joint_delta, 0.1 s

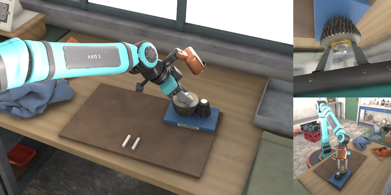R joints 27 -4 116 -36 35 54, 616 -362 902, 36 -56 -74, 84 54 0, 44. Camera -295 -567 1642, 73 27 -63, 35 -94 -1

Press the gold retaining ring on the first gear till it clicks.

R500498498504503496490
